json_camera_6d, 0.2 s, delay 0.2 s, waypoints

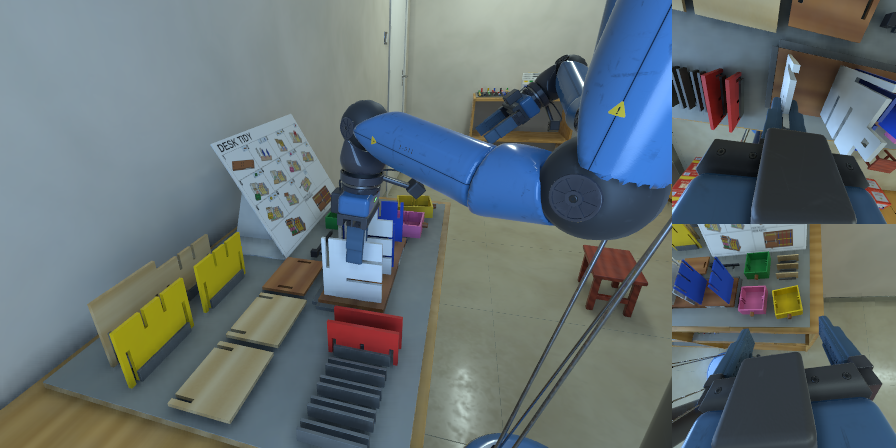R 392 -237 981, -73 57 38, 13 -42 90, 94. L 35 53 664, -4 90 43, 30 -40 86, 10. Base. Camera 1267, -4 -91 -42
{"right": {"position": [0.392, -0.237, 0.981], "rotation": [-0.666, -0.707, -0.237, 0.131, -0.424, 0.896], "gripper": 0.094}, "left": {"position": [0.035, 0.053, 0.664], "rotation": [-0.953, -0.167, 0.253, 0.300, -0.404, 0.864], "gripper": 0.010}, "base": [0.000, 0.000, 0.000]}

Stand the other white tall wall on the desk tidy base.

{"right": {"position": [0.392, -0.238, 0.981], "rotation": [-0.673, -0.705, -0.224, 0.136, -0.416, 0.899], "gripper": 0.094}, "left": {"position": [0.034, 0.054, 0.665], "rotation": [-0.953, -0.177, 0.245, 0.298, -0.406, 0.864], "gripper": 0.018}, "base": [0.000, 0.000, 0.000]}
